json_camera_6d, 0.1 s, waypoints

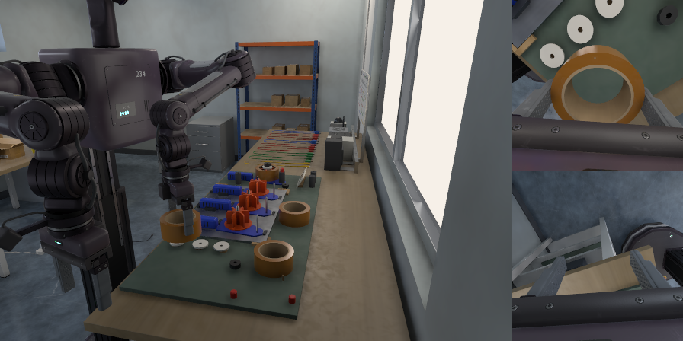R -285 203 567, 1 95 32, -88 -15 46, 84. L -201 136 904, 1 95 32, 54 26 -80, 105. Base. Camera 551, -1 -95 -32
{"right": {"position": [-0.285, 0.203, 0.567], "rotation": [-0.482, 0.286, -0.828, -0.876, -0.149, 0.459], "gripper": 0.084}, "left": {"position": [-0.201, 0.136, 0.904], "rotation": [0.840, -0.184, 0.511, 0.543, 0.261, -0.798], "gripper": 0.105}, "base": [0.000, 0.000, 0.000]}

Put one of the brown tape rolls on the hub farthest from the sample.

{"right": {"position": [-0.284, 0.202, 0.567], "rotation": [-0.482, 0.284, -0.829, -0.876, -0.148, 0.459], "gripper": 0.084}, "left": {"position": [-0.170, 0.114, 0.940], "rotation": [0.838, -0.187, 0.513, 0.545, 0.260, -0.797], "gripper": 0.092}, "base": [0.000, 0.000, 0.000]}
